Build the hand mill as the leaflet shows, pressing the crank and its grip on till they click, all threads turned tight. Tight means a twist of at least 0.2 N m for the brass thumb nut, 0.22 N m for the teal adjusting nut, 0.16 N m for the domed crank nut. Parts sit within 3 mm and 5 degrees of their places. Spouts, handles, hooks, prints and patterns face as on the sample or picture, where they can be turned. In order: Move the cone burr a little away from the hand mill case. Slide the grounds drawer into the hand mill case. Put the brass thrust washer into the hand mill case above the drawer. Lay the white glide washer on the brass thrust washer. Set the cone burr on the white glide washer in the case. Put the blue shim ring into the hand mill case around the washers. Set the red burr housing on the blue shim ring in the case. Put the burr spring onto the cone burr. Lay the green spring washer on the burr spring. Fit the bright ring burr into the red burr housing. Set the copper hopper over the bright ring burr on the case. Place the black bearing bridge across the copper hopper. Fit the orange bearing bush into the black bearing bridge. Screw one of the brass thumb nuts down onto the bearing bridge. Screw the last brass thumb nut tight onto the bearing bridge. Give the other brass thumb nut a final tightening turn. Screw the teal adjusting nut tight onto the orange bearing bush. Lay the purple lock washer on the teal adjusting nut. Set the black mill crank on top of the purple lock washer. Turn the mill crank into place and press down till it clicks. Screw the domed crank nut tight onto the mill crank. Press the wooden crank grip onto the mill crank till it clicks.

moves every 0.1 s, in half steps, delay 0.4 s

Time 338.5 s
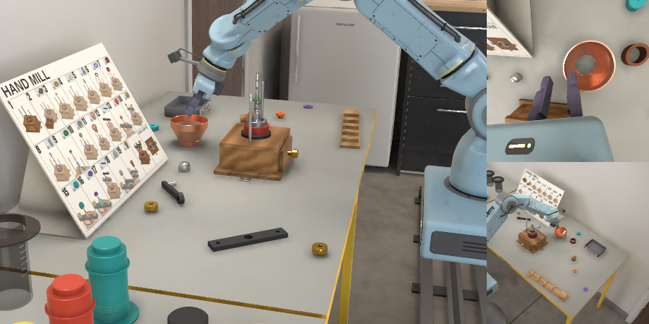C520 R468610645452588499498500600024e553524608

R499512497
R498524495e496508509
R499534493
R501538494
R500534491
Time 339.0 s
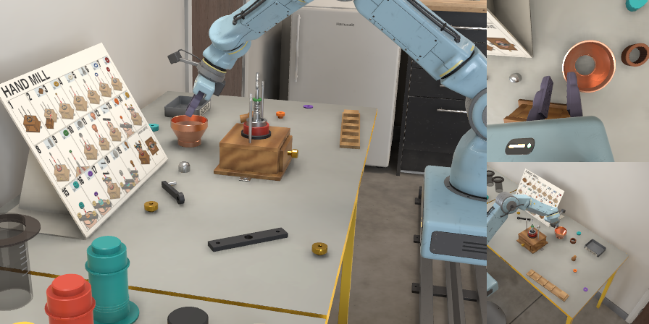C520 R468610645452588499498500600024e552525609

R501524494
R501510498
R500504500
hold
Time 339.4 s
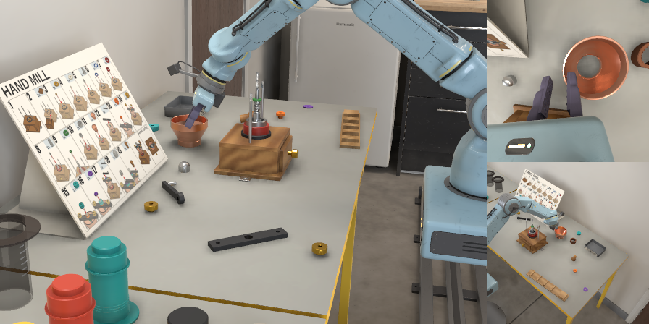C520 R467618643452588499498500600024e551527610

R500500500500500500476
hold
hold
hold
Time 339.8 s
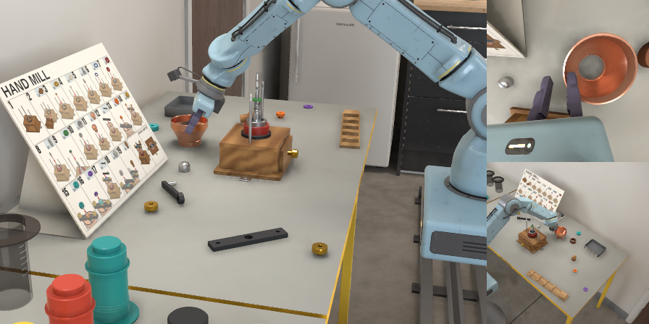C520 R467620643452588499498500600024e550528611

hold
hold
R500496500
R501486498500498500500
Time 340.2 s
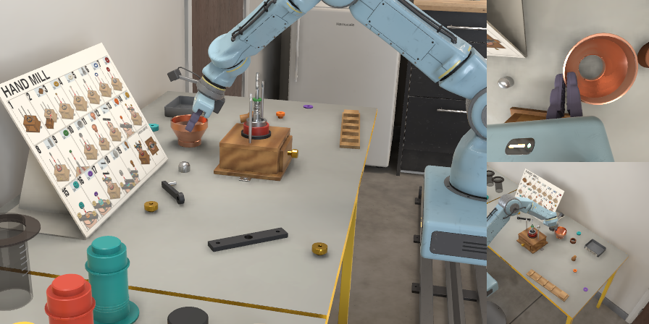C520 R467620643452588499498500600004e550528611

R502470496
R504452495500492500500
R510436491500482500500
R518416488500474500500
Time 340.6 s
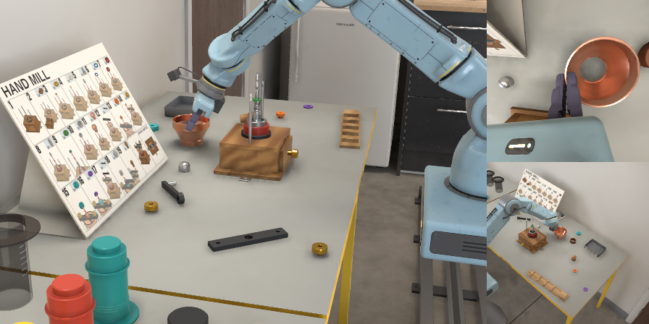C520 R467619643452588499498500600003e550528611

R528404482500470500500
R537400479500468500500
R547402477500466500500
R554406471500466500500
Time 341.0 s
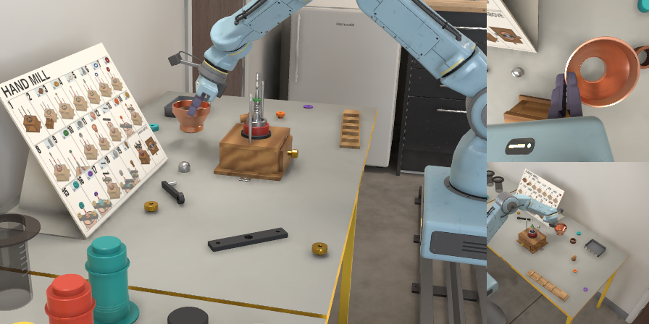C520 R469608641452588494489500599003e554523610

R560410467500466500500
R565418465498464499500
R569424463499466497500
R575428459500466500500
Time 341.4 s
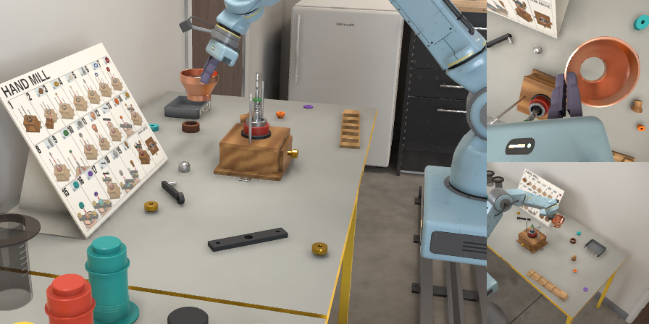C520 R478587636455588483465500594003e565512610

R579434454500466500500
R584446452500466500500
R583460449498466499500
R572484451498470499500
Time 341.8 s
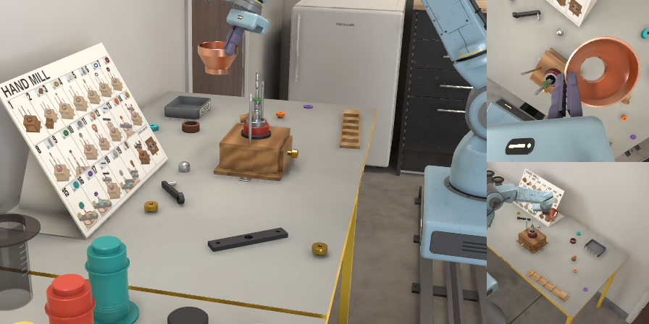C520 R492569629461588473442500582003e579502608

R554508456500474500500
R532520466501482498500
R518518479501488498500
R506512492
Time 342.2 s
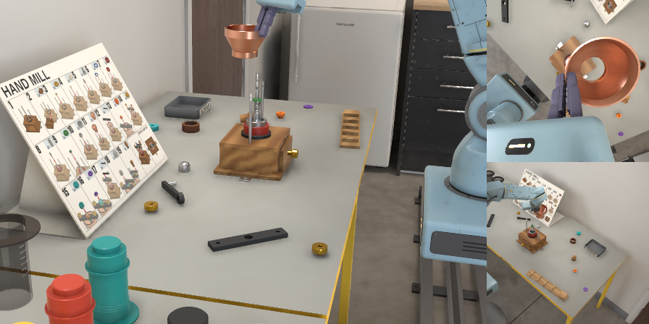C520 R510559618468588464424500565003e595494603

hold
hold
hold
hold
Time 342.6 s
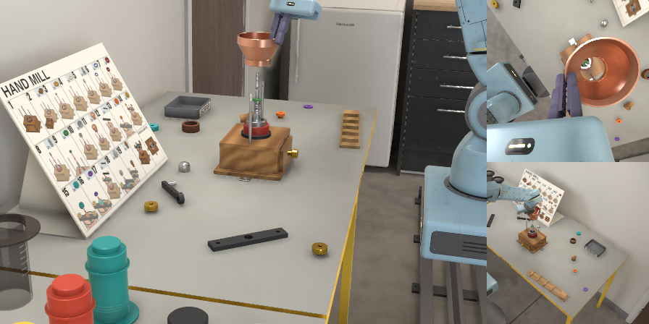C520 R516562612474588460416500555003e600492600

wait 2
R497512497498500499500
R496528494499500497500
R496548494
R499564497
R500576500
R502580501
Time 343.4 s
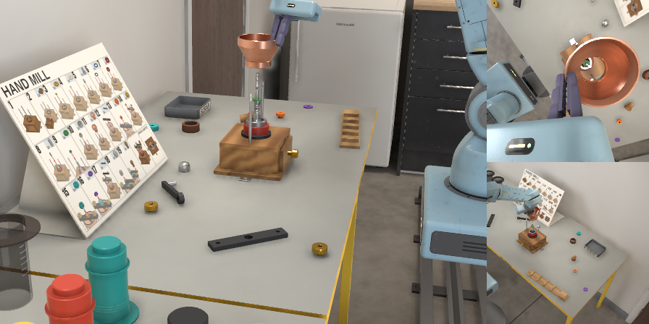C520 R516563612474588460417500555003e599492600

R502574501
R500566500
R500550500
R500536500
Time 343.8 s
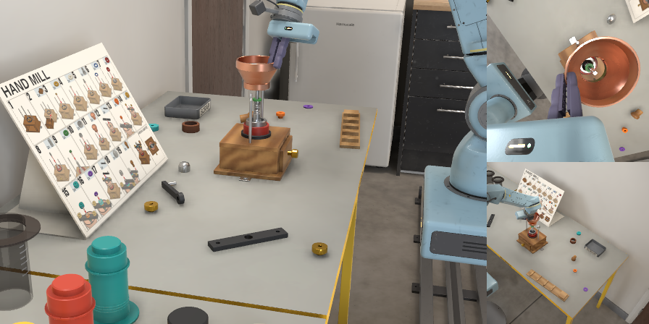C520 R516577611475588460416501555003e594494602

R500524500
R500520500
hold
hold
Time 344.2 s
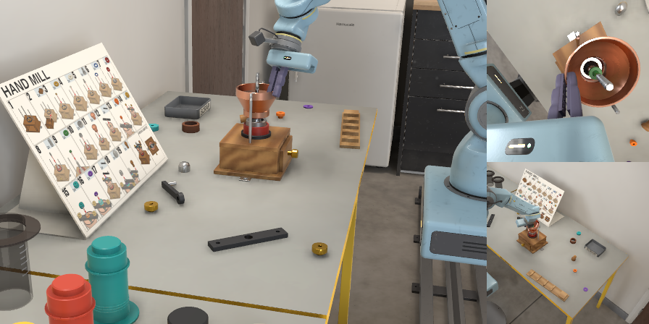C520 R516591611475588460416501555003e587497605

R500500500
hold
R500500500500500500510
R500500500500500500507
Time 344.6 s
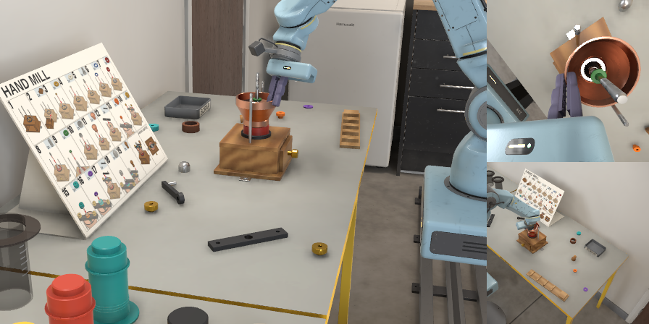C520 R516595611475588460416501555003e585498606

hold
hold
hold
R499490506
R501476512500500500530
